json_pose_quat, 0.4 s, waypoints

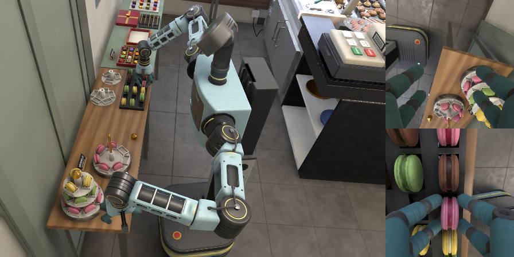R 280 -514 37, 0 0 -100, -98 18 0, 17, tips 19 -16 131, 19 17 131, -19 17 131, -19 -17 131. L 411 372 241, 2 -20 -98, 99 11 0, 63, tips 19 40 131, 19 -40 131, -19 -40 131, -19 40 131. Base. Camera 378 896 1203, -19 -66 -73, -98 16 11
{"right": {"position": [0.280, -0.514, 0.037], "rotation": [0.001, -0.641, 0.767, 0.002], "gripper": 0.017, "thumb": [0.019, -0.016, 0.131], "index": [0.019, 0.017, 0.131], "middle": [-0.019, 0.017, 0.131], "ring": [-0.019, -0.017, 0.131]}, "left": {"position": [0.411, 0.372, 0.241], "rotation": [0.077, 0.662, 0.742, -0.068], "gripper": 0.063, "thumb": [0.019, 0.040, 0.131], "index": [0.019, -0.040, 0.131], "middle": [-0.019, -0.040, 0.131], "ring": [-0.019, 0.040, 0.131]}, "base": [0.000, 0.000, 0.000]}

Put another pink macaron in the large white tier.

{"right": {"position": [0.284, -0.495, 0.091], "rotation": [0.002, -0.641, 0.768, 0.002], "gripper": 0.002, "thumb": [0.019, -0.014, 0.130], "index": [0.019, 0.013, 0.130], "middle": [-0.019, 0.012, 0.130], "ring": [-0.019, -0.013, 0.129]}}
